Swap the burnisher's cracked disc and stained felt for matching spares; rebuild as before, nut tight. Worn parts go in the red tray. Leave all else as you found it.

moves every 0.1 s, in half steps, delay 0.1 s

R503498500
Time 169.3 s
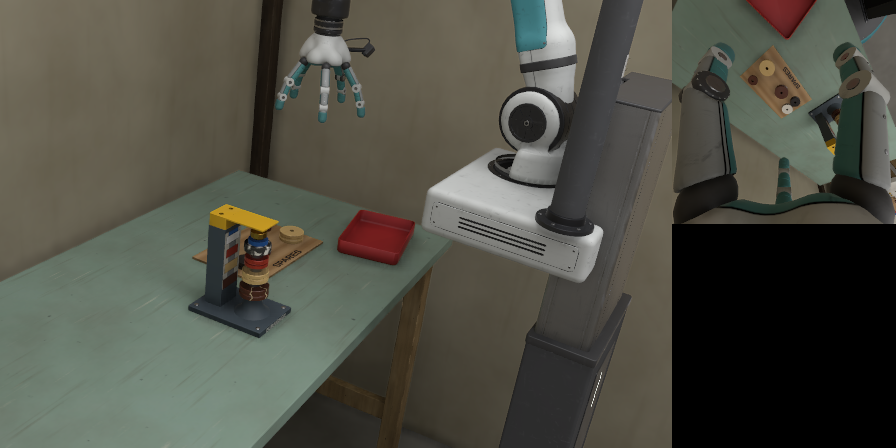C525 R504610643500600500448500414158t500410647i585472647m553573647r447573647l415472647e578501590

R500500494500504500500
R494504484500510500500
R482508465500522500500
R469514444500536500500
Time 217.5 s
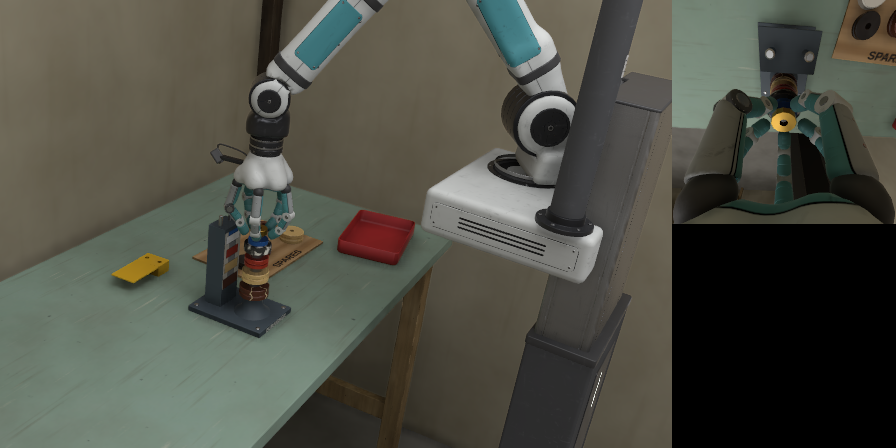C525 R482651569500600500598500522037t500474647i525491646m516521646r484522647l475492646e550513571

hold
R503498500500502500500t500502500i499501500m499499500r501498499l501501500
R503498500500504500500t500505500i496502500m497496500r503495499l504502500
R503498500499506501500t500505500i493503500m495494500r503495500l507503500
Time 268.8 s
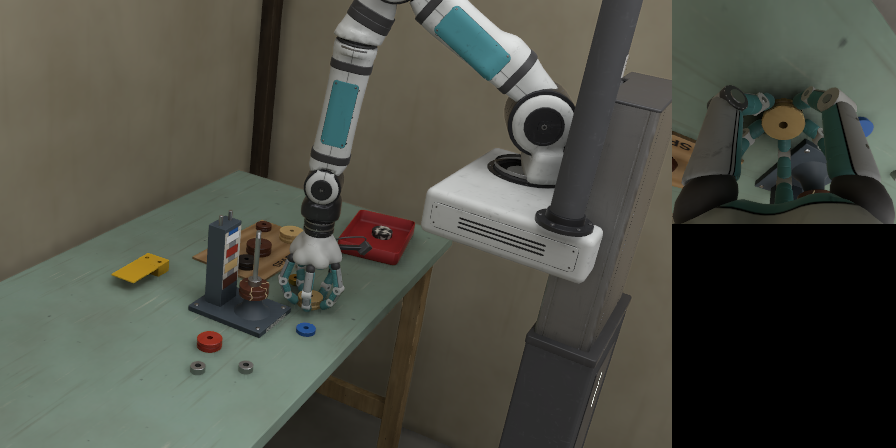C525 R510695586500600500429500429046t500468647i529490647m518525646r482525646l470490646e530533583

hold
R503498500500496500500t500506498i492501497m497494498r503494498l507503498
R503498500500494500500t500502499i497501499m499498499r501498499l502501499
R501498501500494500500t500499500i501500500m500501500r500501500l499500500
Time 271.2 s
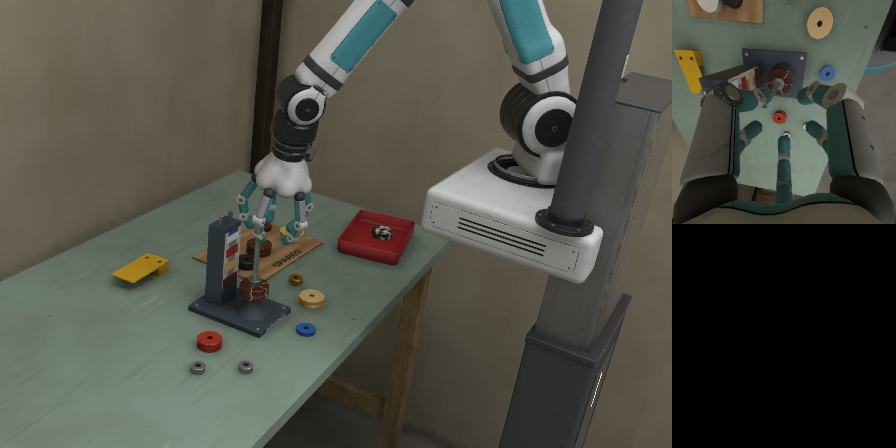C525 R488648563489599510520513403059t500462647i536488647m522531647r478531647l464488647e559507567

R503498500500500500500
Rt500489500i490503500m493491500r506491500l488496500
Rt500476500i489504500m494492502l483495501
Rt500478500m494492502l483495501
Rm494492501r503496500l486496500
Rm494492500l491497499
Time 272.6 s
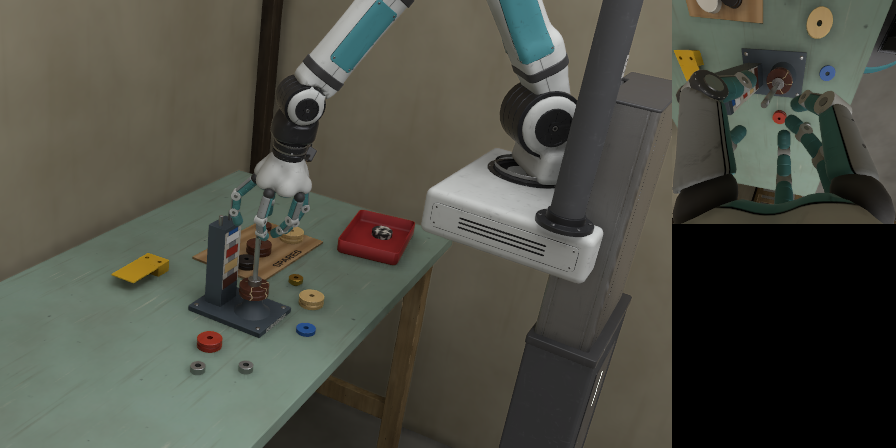C525 R488648563489599510520513403048t500439647i525492647m505507647r484522647l441481647e559507567

R501514501
R501532501
R501560501
R501580501
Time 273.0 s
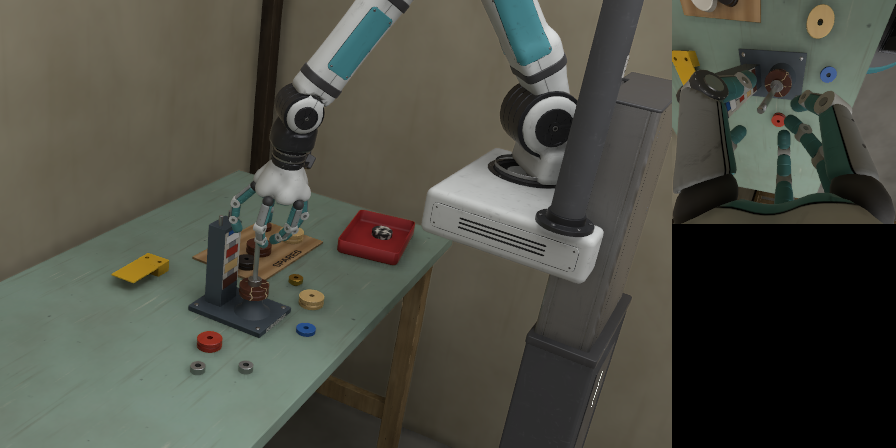C525 R488653563489599510520513403048t500439647i525492647m505506647r484522647l441481647e556509566

R503592500
R503592500
R504582502
R504568502
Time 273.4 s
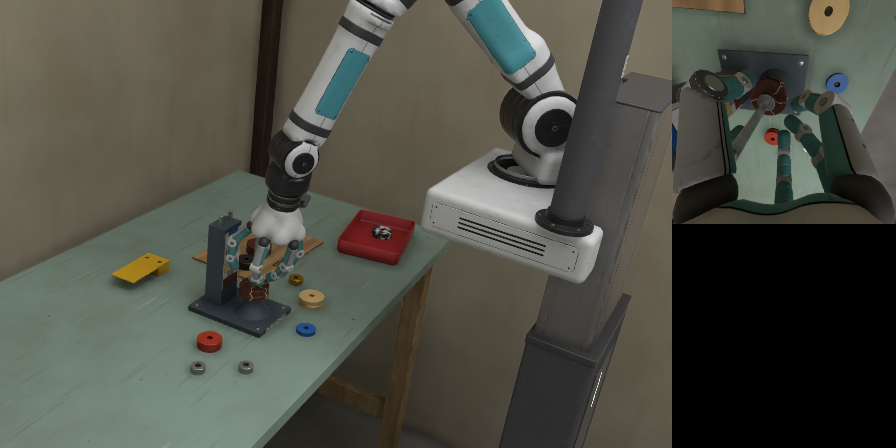C525 R488673563489599511520513403048t500439647i525492647m505506647r484522647l441481647e542519564

R503546500
R503526500
R503508500
hold
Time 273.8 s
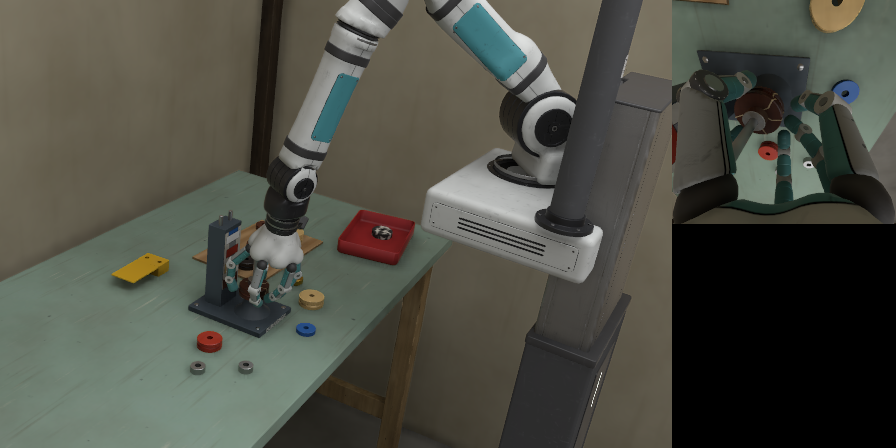C525 R488683563489599511520513403048t500439647i525492647m505506647r484522647l441481647e535527563

R503498500
hold
Rt500508500m498497497l508503500
hold
Rl507502500
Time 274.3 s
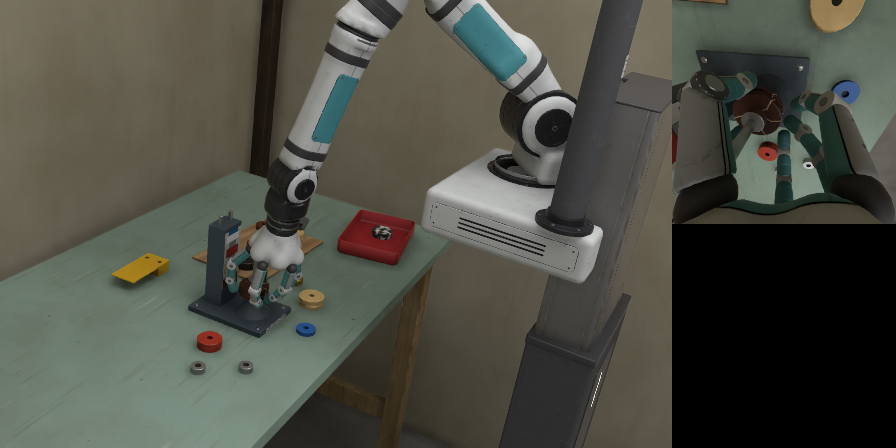C525 R488683563489599510520513403044t500442647i525492647m504505645r484522647l444482647e535527563

Rt500504500
Rt500505499l505501500
Rt500506499l507501500
Rt500507498l509501500
Rt500508498l510501499
Rl511500499
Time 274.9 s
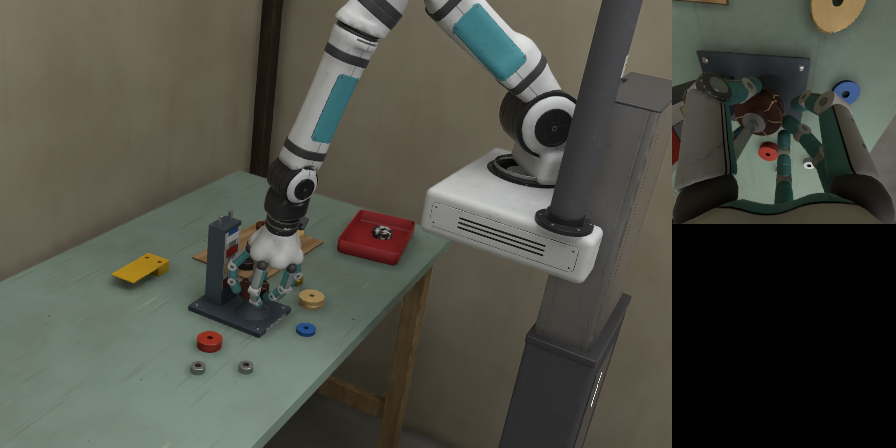C525 R488683564489599510520513403040t500447646i525492647m503504644r484522647l448484647e535527563

Rm499499500l512500498
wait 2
Rt500500501m497497497l501499500
Rm496495495l501498500
Rt500501502m496495494
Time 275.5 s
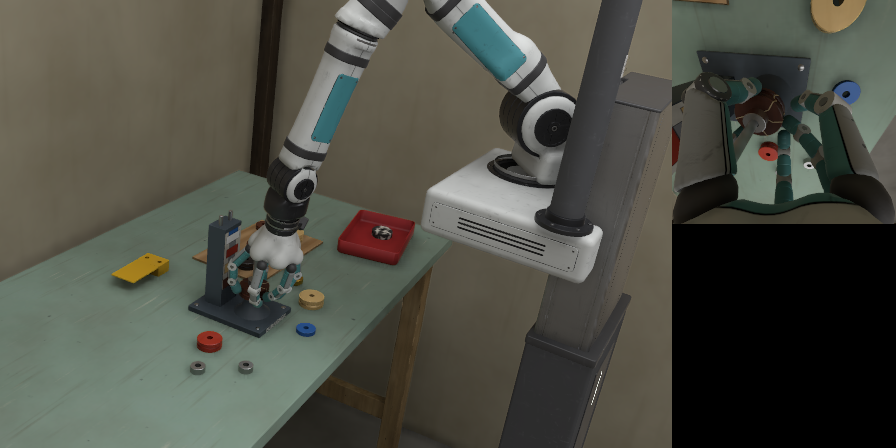C525 R488683564489599510520513403040t500446646i525492647m503504644r484522647l449484647e535527563

Rt500503501m496495494l503498499
R501498501t500506500m496495495l505499499
Rt500508498m497496497l508500498
hold
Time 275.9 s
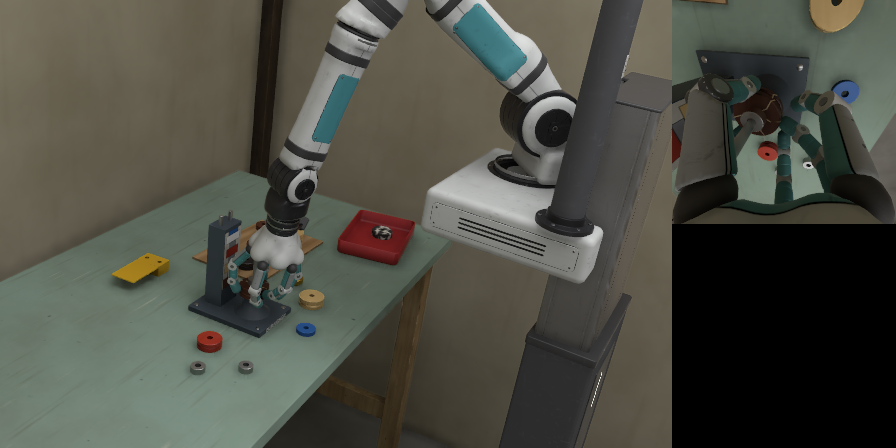C525 R488683563489599511520513403039t500445648i525492647m500501641r484522647l447482647e535527563

hold
Rt500501499m502500502l503502501
Rt500502499m502500503l505503502
Rt500503498m503500503l507503502
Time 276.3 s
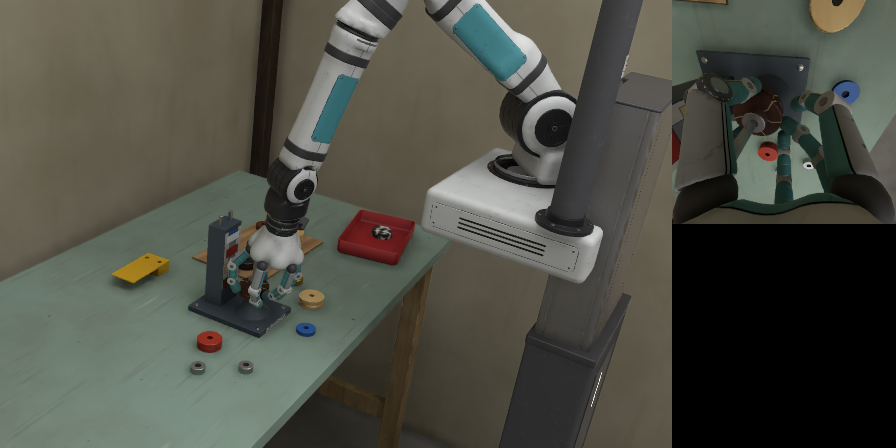C525 R488683563489599510520513403039t500446647i525492647m501502642r484522647l448483646e535527563

Rl509502501
Rt500505499m497496497
Rt500506500m494495494l508499498
Rt500507501m493497494l506496497
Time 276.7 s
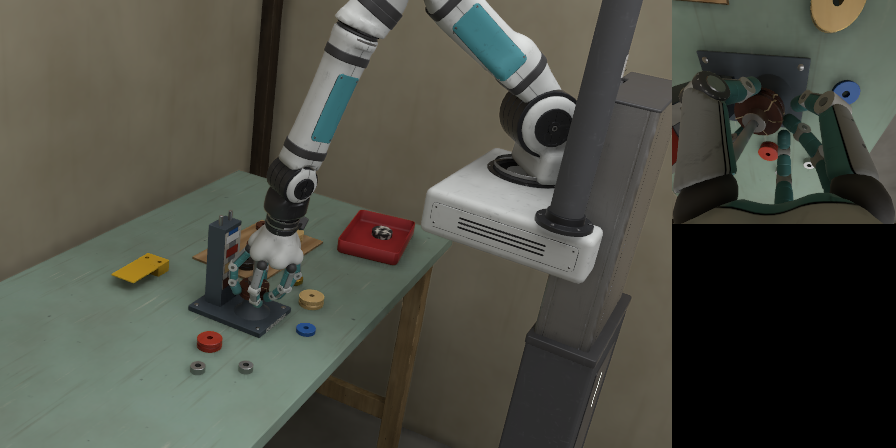C525 R488683564489599510520513403041t500446646i525492647m504503645r484522647l449486648e535527563

Rt500508502l503494497
Rm493497494l503493497
Rt500508501m494495493l506495497
hold
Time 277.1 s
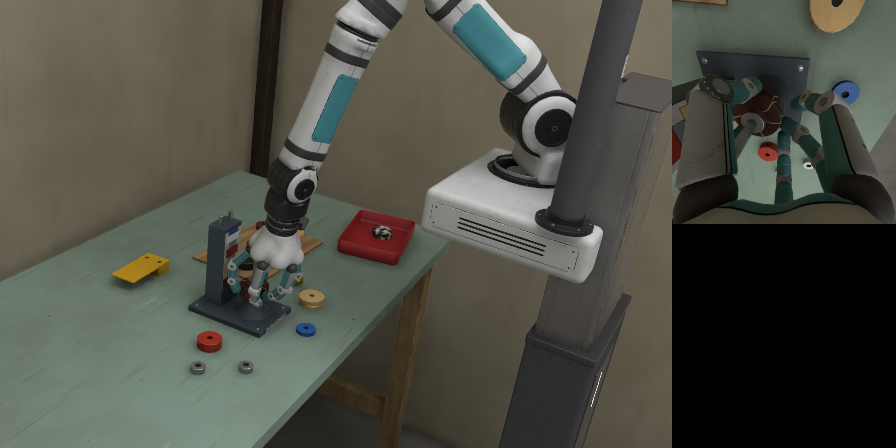C525 R488683564489599511520513403039t500447648i525492647m499503642r484522647l447482646e535527563

hold
hold
hold
R500484500
R500468500
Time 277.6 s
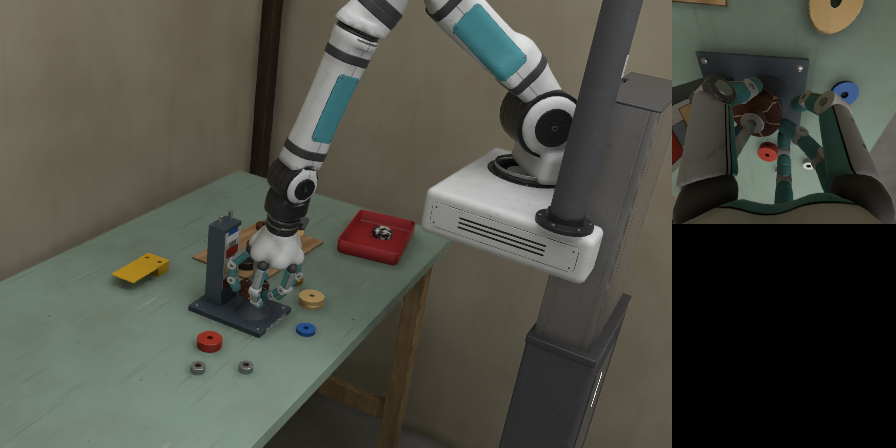C525 R488683564489599511520513403039t500447649i525492647m498503640r484522647l446480645e535527563

R500446500
R500428500
R500420500
R500418500
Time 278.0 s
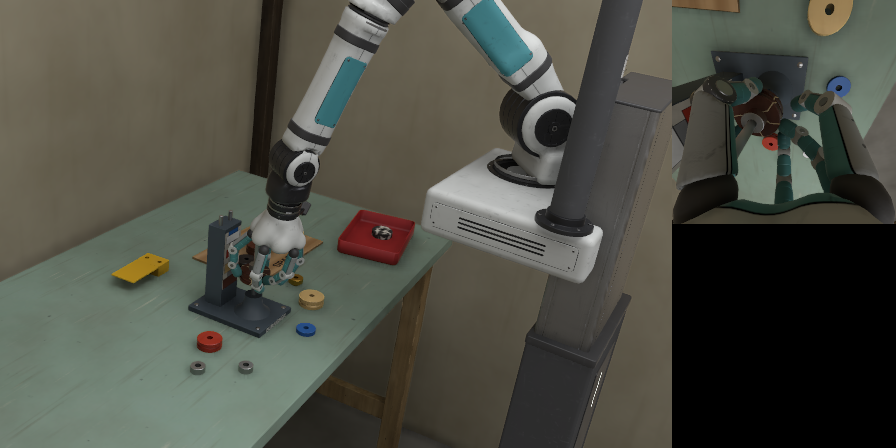C525 R488673564489599511520513403039t500447649i525492647m498503640r484522647l446480645e541520564

R500418500
R500418500
R500418500
R503420503499502501500
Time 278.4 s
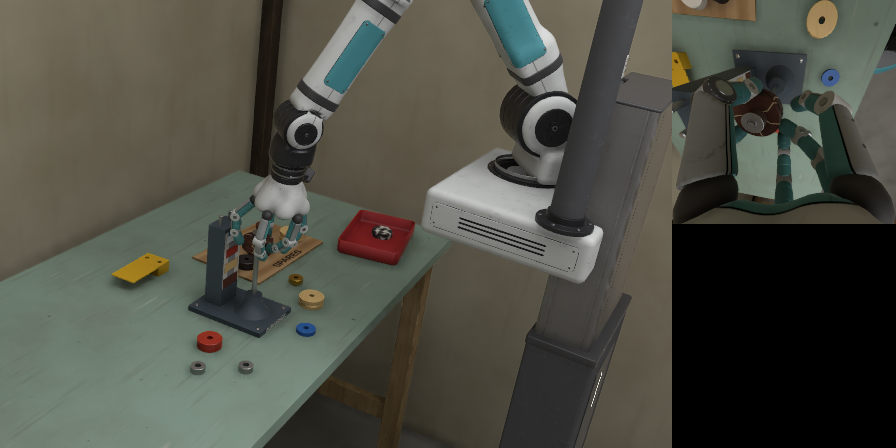C525 R488656564489599511520513403039t500447649i525492647m498503640r484522647l446480645e553511566

R514432522499516501500
R530448548494536500500t500499496m505496503l507507503
R543472572492554500500t500498494m508493502l506510504
R549494585492564500500t500496493m509490501l506511504
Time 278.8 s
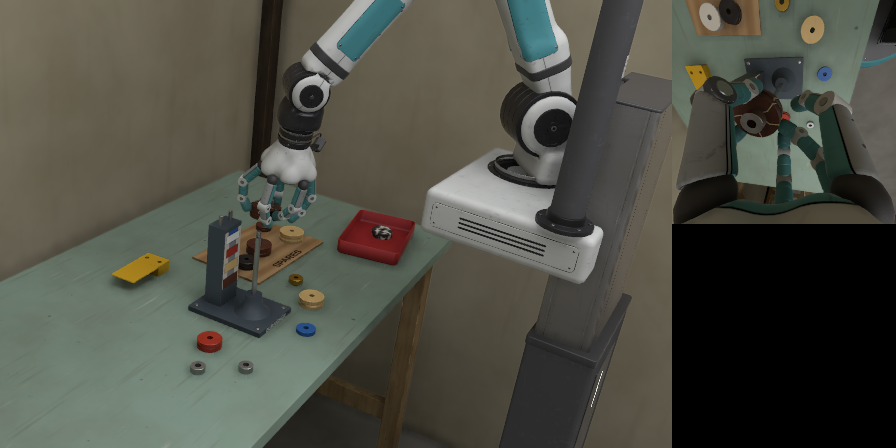C525 R491642569490599510506510401039t500447648i525492647m498503640r484522647l446480645e565504570

R552512588492568500500t500500493m506490498l508509502
R552522588493568498500t500503498m499493496l509502500
R552528588495566497500t500503503m494502498l503496499
R552532585495566497500t500502506m493506500l497493498
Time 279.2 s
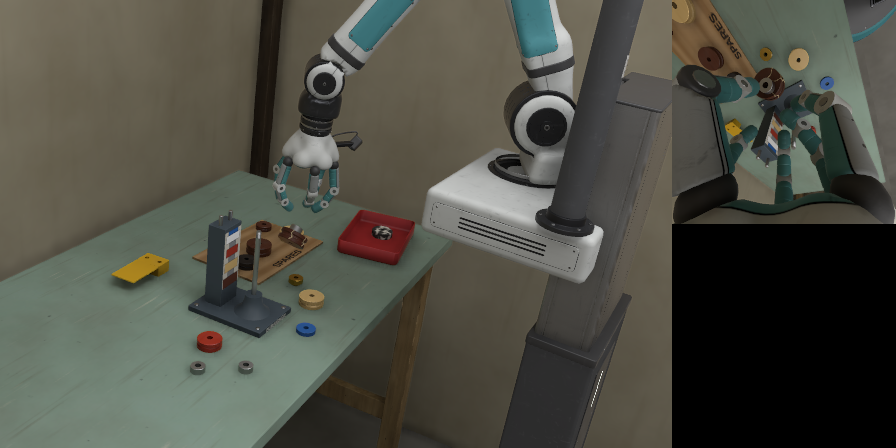C525 R501644587495600507457504410045t500445640i525492647m508493641r484522647l453492649e569502577

R542526568497554497500m495507501l495494498
R521512532499526499500l495496499
R507500507t500500501
hold
